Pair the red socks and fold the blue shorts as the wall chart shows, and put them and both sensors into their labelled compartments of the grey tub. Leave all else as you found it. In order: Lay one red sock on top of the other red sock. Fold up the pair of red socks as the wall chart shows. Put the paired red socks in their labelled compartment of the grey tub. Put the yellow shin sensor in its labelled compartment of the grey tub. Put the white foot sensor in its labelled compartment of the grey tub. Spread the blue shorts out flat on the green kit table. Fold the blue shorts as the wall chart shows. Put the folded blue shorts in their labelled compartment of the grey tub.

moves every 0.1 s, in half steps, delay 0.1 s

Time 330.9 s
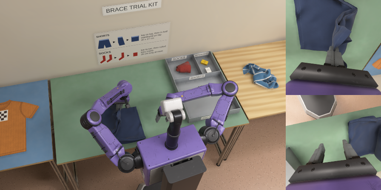C554 R537914501477597494405476478059e632843510 L468910521476597494406476477005e438835454

L555544513498500515500e559508553
L554546511498500515500e561512552
L552550512498500515500e562518551
L550552512497500514500
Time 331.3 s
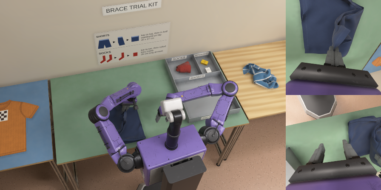C554 R537914501477597494405476478059e632843510 L477917523468594492408467477005e448836462

L547552511497500514500
L543552509497500514500
L538548507497500511500
L533542508499500510500
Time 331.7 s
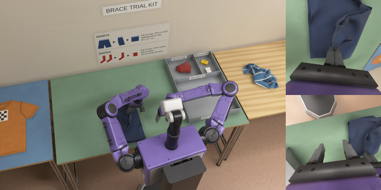C554 R537914501477597494405476478059e632844510 L484926525460591490411459478005e458839470

L525536506498500508500
L519528504e526522519
L511518503e512516511
Le504510507
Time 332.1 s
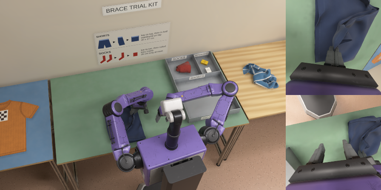C554 R537914501477597494405476478059e632844510 L489932526457589489413455478005e465843474

hold
hold
hold
L500502500498500508500
L500504500497500514500
